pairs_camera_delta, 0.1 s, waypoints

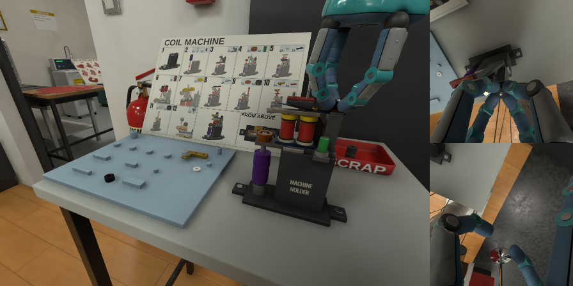R 345 -77 98, 0 91 41, 75 27 -61, 30, tips 0 -21 111, 94 0 111, 0 22 111, -93 0 111. L 147 -51 229, -4 88 47, 100 1 6, 10, tips 0 11 122, 12 0 122, 0 -12 122, -12 0 122. Base. Head 22 24. Camera 215, 0 -91 -41

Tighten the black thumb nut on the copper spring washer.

R: position x=+0 y=+0 z=+0 grip=-1 thumb thumb_x=+0 thumb_y=+0 thumb_z=+0 index index_x=+3 index_y=+0 index_z=-3 middle middle_x=+0 middle_y=+0 middle_z=+0 ring ring_x=-3 ring_y=+0 ring_z=-3 | L: position x=+0 y=-1 z=+0 rotation rx=-1.6 ry=+33.4 rz=+18.1 grip=-10 thumb thumb_x=+0 thumb_y=-10 thumb_z=-5 index index_x=-13 index_y=+0 index_z=-7 middle middle_x=+0 middle_y=+15 middle_z=-8 ring ring_x=+13 ring_y=+0 ring_z=-7 | base forward=+0 left=+0 turn_left=+0.0 | head pan=-0.2 tilt=-0.5
